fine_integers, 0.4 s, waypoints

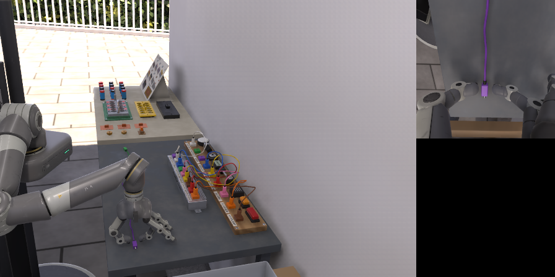R 512 -106 15, 0 0 -100, 90 44 0, 24, tips 0 -25 158, 30 125 157, 0 22 160, -30 125 157. Base. Camera 910 -1108 863, -15 91 -39, 98 19 6
51242,-10642,1524,16640,26626,13,2449,0,-2536,15804,3034,12459,15666,0,2243,15995,-3034,12455,15694,0,0,0

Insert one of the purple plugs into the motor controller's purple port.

51270,-10645,100,16626,26617,71,2419,0,-2562,15891,3034,12435,15643,0,2216,16008,-3034,12486,15662,-1,0,1
